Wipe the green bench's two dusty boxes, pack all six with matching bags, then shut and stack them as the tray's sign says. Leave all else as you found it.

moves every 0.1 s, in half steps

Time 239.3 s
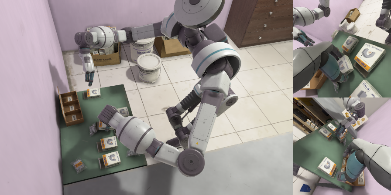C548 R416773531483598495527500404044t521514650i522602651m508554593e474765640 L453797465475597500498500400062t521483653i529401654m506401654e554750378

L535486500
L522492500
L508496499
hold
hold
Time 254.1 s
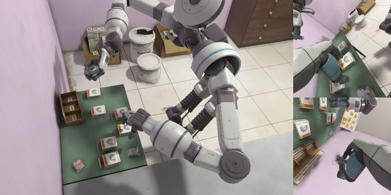C548 R419738507410531470534508406013t525535633i526582635m508554591e468699659 L482789449476597493528500404078t521491653i529393655m505393654e592732365

hold
L495500525
L487500549
L483500562
L484500556
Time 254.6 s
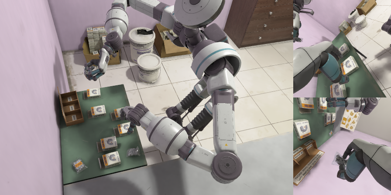C548 R419738507410531470533508406013t525535633i526582635m508554591e468699659 L480789458477597493528500404078t521491653i529393655m505393654e586737367

L491500536
hold
hold
hold
hold
L500500500
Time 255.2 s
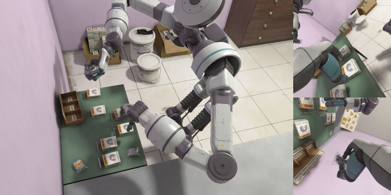C548 R420738507410531470533508406013t525535633i526582635m508554591e468699659 L479789461476597493528500404078t521491653i529393655m505393654e582739368

R504502489 L500512500
R513508459 L500544500e502508502
R522514433 L500568498
R524518422 L502572498
R520512433e457510435 L500554498
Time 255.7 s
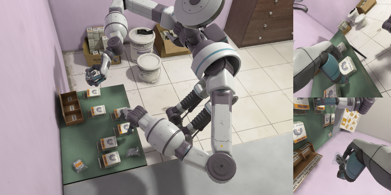C548 R423741496410531470533508406013t525535633i526582635m508554591e460702649 L479800461477597493528500404078t521491653i529393655m505393654e583742369

R513506463e475500464 L500528500500500500500
hold
L503500504
Lt500497500i501503500m500503500
Lt500493500i501506500m500506500
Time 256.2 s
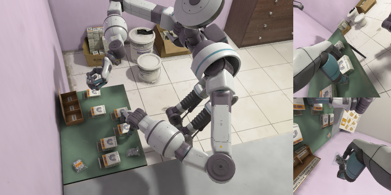C548 R425741491410531470533508406013t525535633i526582635m508554591e457702644 L479803462477597493528500404077t521491653i530394655m505393654e583744369

Lt500490500i500509500m500509500
Lt500489500i500510500m500511500
Lt500499500i500501500m501500500
Lt501494500i500502500m500499500
Lt501488499i500505499m500501499
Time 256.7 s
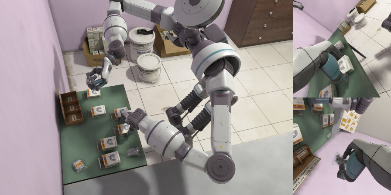C548 R425741491410531470533508406013t525535633i526582635m508554591e457702644 L479803461477597493528500404065t521485653i530400655m506399655e583744369

Li500507499m500503499
L500486500t501487499i500510499m500506499
L498452500500500502500m500506499
L491428504498500509500
L477432508492500524500
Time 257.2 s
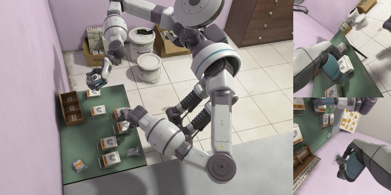C548 R425741491410531470533508406013t525535633i526582635m508554591e457702644 L478795461474596493528500404062t521483653i530401654m506400654e583742368

L466448515488500535500
L458462516489498539500
L456468516489498541500
L458472516487500541500e497514507
L458470514487500541500
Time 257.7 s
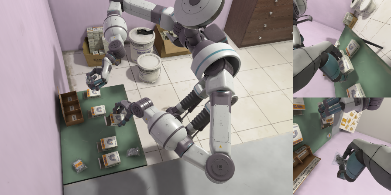C548 R425742491410531470533508406013t525535633i526582635m508554591e457702644 L467785465445582483529500404062t522484653i530401654m506401654e581744369

L458470516487500541500
L458474516487500541500
L458472514487500541500t500487498
L458472514487500541500
L456474514488498543500
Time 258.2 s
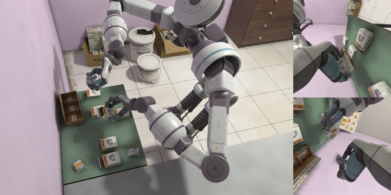C548 R425741491410531470533508406013t525535633i526582635m508554591e457701644 L456777468423560476529500404062t521483653i530401654m506401654e579753373

L456474514488498543500
L456476514487498541500
L456476514487500539500
L460480514489500537500
L471484509491500528500
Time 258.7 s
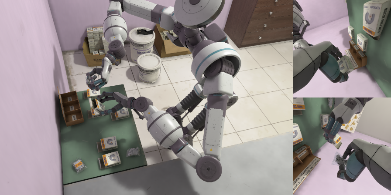C548 R425741491410531470533508406013t525535633i526582635m508554591e457701644 L443768471408524471530500405062t521483653i530401654m506401654e578768382

L487492505495500515500
hold
hold
hold
hold
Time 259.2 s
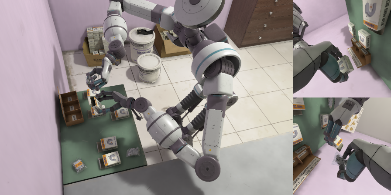C548 R425741491410531470533508406013t525535633i526582635m508554591e457701644 L441767472406517470530500405062t521483653i530401654m506401654e578771384

R506526489502496510500
R509548474502494520500
R496546458501494524500
R479520453498494523500
R480498467496494521500
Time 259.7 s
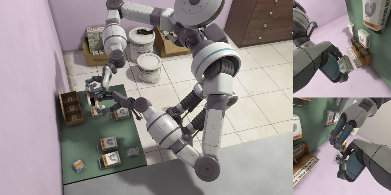C548 R423748483407516467536513408013t525535633i526582635m508554591e454711637 L441767472406518470530500405062t521483653i530401654m506401654e578771384

R492486487493496520500
R517468505491498518500
R536458506491500516500
R541468478492500514500e489510476
R532490443e472514436
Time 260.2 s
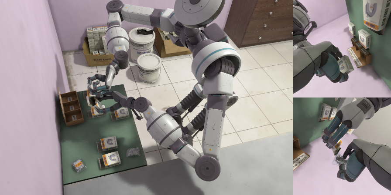C548 R428740480406501465535512407013t525535633i526582635m508554591e454716636 L442766472406517470530500405062t521483653i530401654m506401654e578771384

R522510425499498504500e467518421
R515520430e472518426
R513522449501500496500e479508441
R514522467502502487500e485504454
R510520486498506478500e493508475
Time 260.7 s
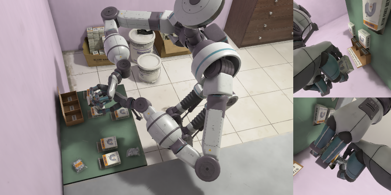C548 R432745466406506465535511407013t525535633i526582635m508554591e447719619 L441767472406517470530500405062t521483653i530401654m506401654e578771384

R502520500495510472500 L500500500
R499514504494508479500
hold
hold
hold
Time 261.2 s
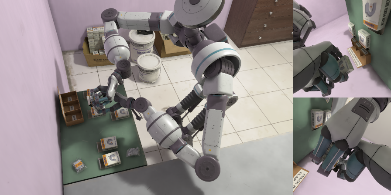C548 R432748467406516469532504405013t525535633i526582635m508554591e447722618 L441767472406517470530500405062t521483653i530401654m506401654e578771384

hold
hold
hold
R499508506495504487500i500500501
R500518512491508475500t499497505i499503505m500500501
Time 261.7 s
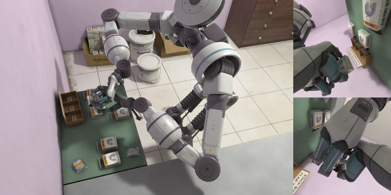C548 R432748467406518470531502405013t525535633i526582635m508554591e448722618 L441767472406517470530500405062t521483653i530401654m506401654e578771384

R500516510494506479500t498489513i498510511m500500502
R501508506t494482516i496517514
R500502500t496484511i497512509
R502502500t498492504i498509505
R502500500t498498500
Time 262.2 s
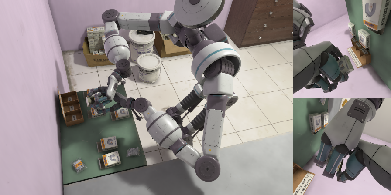C548 R432751469408526471529497404041t520516650i522601651m508554593e448724620 L441767472406517470530500405062t521483653i530401654m506401654e578771384

R504498501t501499500
R507496503
R507496503t500499500
R509494502t499499500
R511494502
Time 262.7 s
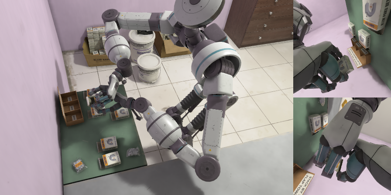C548 R434750469408526471529497404043t520515650i521602651m508554593e448724620 L441767472406517470530500405062t521483653i530401654m506401654e578771384

R513490504t499499500
R515488505
R523478514e500484508
R529468525e502476520
R518458552e514468550
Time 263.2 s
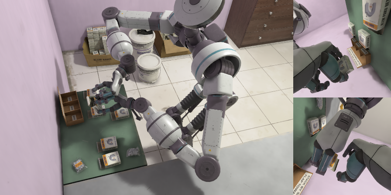C548 R439745473408526471529497404043t519514650i521602651m508554593e448721622 L441767472406517470530500405062t521483653i530401654m506401654e578771384

R501458569e525466579
R494476554e522476561
R496490523e509488527
L500502498500498500500
hold
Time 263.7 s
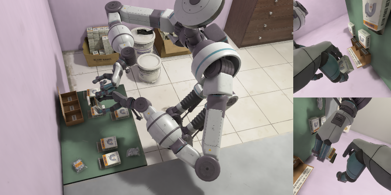C548 R439740482408526471529497404043t519514650i521602651m508554593e452716633 L441767472406517470531500405062t521483653i530401654m506401654e578771384

R500500498
hold
hold
R500498502
R500500502
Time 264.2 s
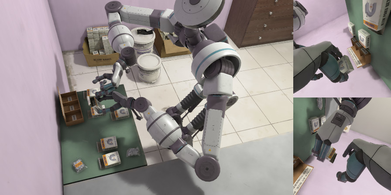C548 R439740482408526471529497404043t519514650i521602651m508554593e452716632 L441767472406517470531500405062t521483653i530401654m506401654e578772384

hold
hold
hold
R487508494495510487500 L517510495505502485500
R471520489491520471500 L537522491510502468500
R456530482488530459500 L554532484515502450500
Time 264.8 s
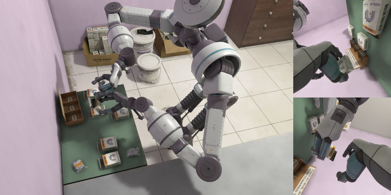C548 R436742481409534476522492403043t519514650i521602651m508554593e451717630 L445769471408527471530500405062t521483653i530401654m506401654e578767381

R449534479487536454500e481516453 L564540482518502442500
R445534480486538450500e482512448 L567542477519502437500
R443536480486538448500e485514452 L567544479518502435500
R443536480486538448500 L565544480518504435500
R441536480486538450500 L565546480520504433500
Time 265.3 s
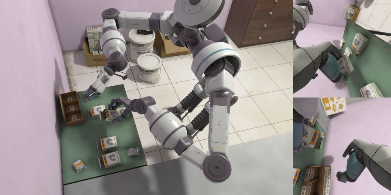C548 R423753477428569497484479404043t519514650i521602651m508554593e447722618 L462782467434573480528499404062t521483653i530401654m506401654e580746370

R442538482486538450500 L563548478520502433500
R440540483484538450500 L561550478519502437500
R440540483484538450500e495520462 L548554483515502450500
R440540485486538450500e495518460 L533558490512502465500
R438538485486538450500e495518462 L515560495507500480500
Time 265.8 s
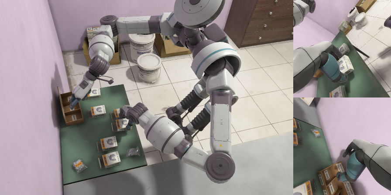C548 R410764473466594505444485419043t519514650i521602651m508554593e446727607 L477796463473596493526500403062t521483653i530401654m506401654e581741369

R441542487485538452500 L506554499t501490500i500506500m500504500
R447534490486532460500 L502534500t500497500i500502500m500501500
R460526491490524469500 Lt500501500i500499500m500499500
R479514496495514483500 L500500500
L500500500i500499500m500499500
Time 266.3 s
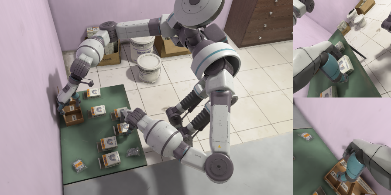C548 R400772470500600500423500436043t519514650i521602651m508554593e445733600 L478803463476597494526500404066t521486653i530400655m506399655e581744369

Lt500501500i500499500m500499500
Lt500503500i500497500m500497500
Lt500507500i500493500m500493500
Li500494500m500494500
Lt500503500m500497500
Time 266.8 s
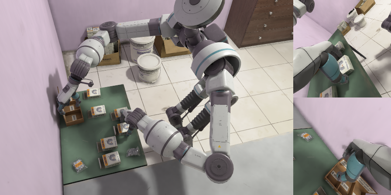C548 R400772470500600500423500436043t519514650i521602651m508554593e445733600 L478803463476597494526500404078t521491653i530393655m505393655e581744369

hold
hold
R499500496
hold
hold
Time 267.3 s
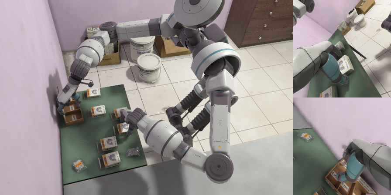C548 R400772470500600500423500436043t519514650i521602651m508554593e445733599 L478803463476597494526500404079t521492653i530393655m505392655e581744369

hold
hold
R508508468 L499462494t500499500i499501500m500501500
R518516434e495504440 L495430483e500464490
R527524397e495506407 L482432438500498500500e514452485
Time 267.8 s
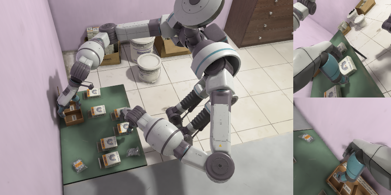C548 R401774464500600500423500436043t519514650i521602651m508554593e445734594 L478796462476597494526500404078t521491653i530393655m505393655e582741368

R531524382e498508392 L470466394500496498500e530456484
R535530373e504514383 L462484365
R535528371e510512382 L458486361500496500500
R533528374e516510381 L460490363500494500500
R534526376e522508380 L461490369500494500500
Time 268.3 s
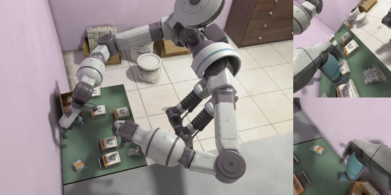C548 R409781433500600501423501436043t519514650i521602651m508554593e446736565 L469790431477597493530500404077t521491653i529393655m505393655e588732365

R534526376e528506381 L466490384498494500500
R534528378e535504382 L473494409498496500500
R529524393e536502398 L484498448
R521516417 L494498481
R512510455
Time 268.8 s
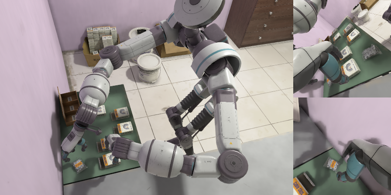C548 R417787405501600501423501436043t519514650i521602651m508554593e454736537 L463789411477597493532500405077t521491653i529393655m505393655e589730365

hold
hold
hold
hold
R500538498e496492501
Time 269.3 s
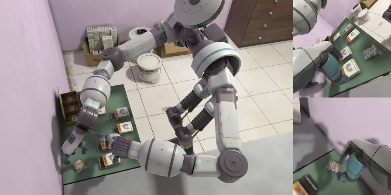C548 R417787404500600500423500436043t519514650i521602651m508554593e455737536 L463789412477597492532500405077t521491653i529393655m505393655e589730365

R500572498e502502498
R498584500e508522499
R500566500t502501498i500499497e510530498
R500542502t503503497i500499499e506520499
Rt502505498i500496500m500500499
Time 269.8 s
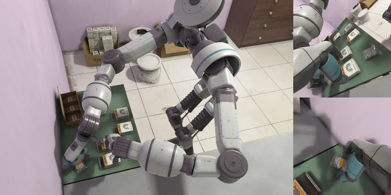C548 R418803403500600500423500436041t521515648i521601650m508554593e457740535 L463789412477597492532500405077t521491653i529393655m505393655e589731365

R500502500t501501497i500499498m500500501
Rt502503492i502496492
R500506500t502503491m500500501
R500508500t501504492i501497492
R500512500t501504493i501497492
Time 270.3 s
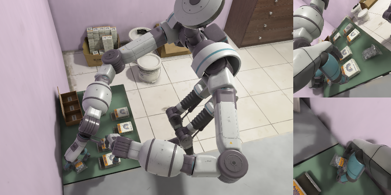C548 R417804403500600500423500436033t523521638i523595641m508554593e457741535 L463789412477597492532500405077t521491653i529393655m505393655e589731365

R500510500t500501500i500499500
R500510500t500503499i500497500m500500498
R500510500t501501498i501497497m500501500
R500512500t500499501i500500499
R500512500t500502500i500498499m500500499
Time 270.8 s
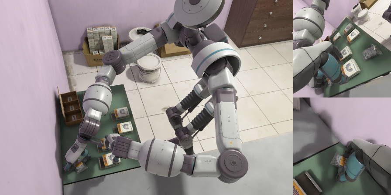C548 R418807403500600500423500436029t524524635i524592637m508555593e458742535 L463789412477597492532500405077t521491653i529393655m505393655e589731365

R500510500t500506499i500495499m500499496
Rt501508497i501493498
Rm500500496
Rt501508497i501493497m500500496
Rm500500496
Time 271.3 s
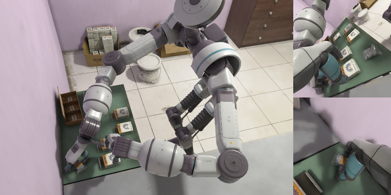C548 R418808403500600500423500436018t524531633i525585635m508554587e458743535 L463789412477597492532500405077t521491653i529393655m505393655e589731365

Rt500504498m500500496
Rt500501500i500499500m500500496
R500494500i500500501m500500496
R500466500m500501497
R498432502m500501500
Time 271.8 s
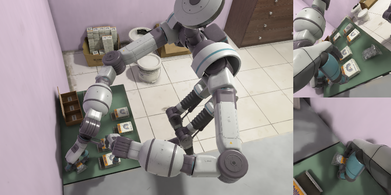C548 R418807403500600500423500436014t524534632i526583634m509554581e457742535 L463789412477597492532500405077t521491653i529393655m505393655e589731365

R501406516501494506500m500500503e472450526
R505404536505488513500i500499500m500500505e465444543
R506420556508482521500m500500505e463454564
R507442570511478524500t500500501m500500504e464460578
R509458578511474526500m500500503
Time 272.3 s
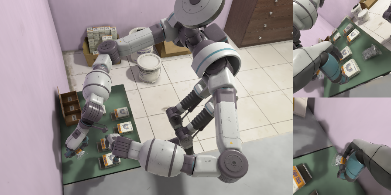C548 R418786413486599503431493428014t524534633i526583635m508555587e449731547 L463789412477597492532500405077t521491653i529393655m505393655e589730365

R507456578511474528500m500500503
R509460580511474528500
R509460578511474528500e477460584
R509462580511474528500m500500501e481458585
R507460578511474528500e485458584
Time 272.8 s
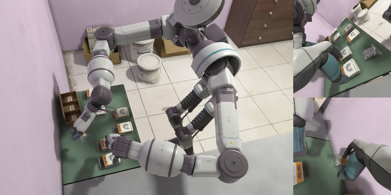C548 R419775433460591505453484413015t524534634i526583635m508555590e443722569 L463789412477597492532500405077t521491653i529393655m505393655e589730365

R507460580511474526500e490462585
R507462580511476526500m500500501e492462587
R507462580511476528500e496460588
R507460580511474528500e501460589
R507460580511474528500e505462593
